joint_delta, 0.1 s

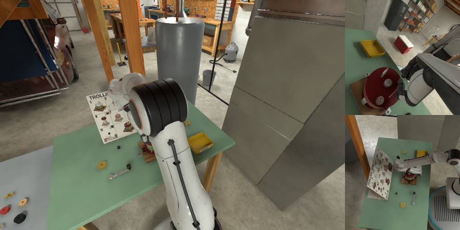R joints 2 23 94 -58 124 115, 493 -92 141, -4 -2 -100, -93 -37 4, 6, tips 25 47 155, 26 87 157, 9 62 105, -14 57 91, -30 55 84. Torso joints 444. Base. Camera 13 109 722, 64 -43 -63, -56 -83 0

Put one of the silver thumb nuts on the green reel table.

R539532457546555569495t499505500i500494499m499500500r500500502l500500500
